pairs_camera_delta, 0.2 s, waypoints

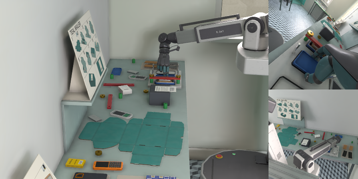R 196 -88 2715, -2 93 38, -8 38 -92, 54, tips 16 12 122, 24 81 123, 7 80 123, -8 28 65, -17 30 57. Base. Camera 941, 0 -93 -37

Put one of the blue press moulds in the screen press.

position x=+0 y=+1 z=+0 grip=-13 thumb thumb_x=+0 thumb_y=-1 thumb_z=+0 index index_x=+0 index_y=+1 index_z=+0 middle middle_x=+0 middle_y=+1 middle_z=+0 ring ring_x=+0 ring_y=+0 ring_z=+1 little little_x=+0 little_y=+0 little_z=+2 | base forward=+0 left=+0 turn_left=+0.0
